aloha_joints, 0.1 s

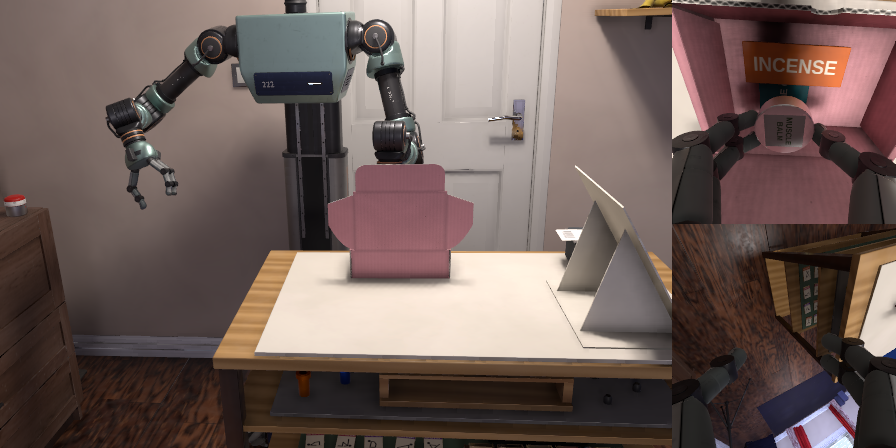R joints -6 52 118 70 -77 -65, 441 -301 160, 26 41 -88, 0 91 42, 74, tips 0 -46 146, 12 45 147, -12 45 147. L joints 13 15 101 15 -105 -81, 508 314 95, 16 1 -99, -10 99 -1, 47, tips 0 34 145, 12 -32 147, -12 -29 146. Torso joints 772. Base. Camera 1887 469 592, -93 -19 -32, -19 98 -3
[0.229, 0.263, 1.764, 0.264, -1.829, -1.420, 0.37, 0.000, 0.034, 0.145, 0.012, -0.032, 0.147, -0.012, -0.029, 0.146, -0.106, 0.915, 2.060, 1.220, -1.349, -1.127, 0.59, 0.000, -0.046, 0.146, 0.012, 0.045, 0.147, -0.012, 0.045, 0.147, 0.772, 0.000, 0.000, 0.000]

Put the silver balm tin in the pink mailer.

[0.203, 0.247, 1.709, 0.244, -1.749, -1.436, 0.25, 0.000, 0.023, 0.143, 0.012, -0.024, 0.145, -0.012, -0.022, 0.145, -0.106, 0.915, 2.060, 1.220, -1.348, -1.127, 0.59, 0.000, -0.046, 0.146, 0.012, 0.045, 0.147, -0.012, 0.045, 0.147, 0.772, 0.000, 0.000, 0.000]
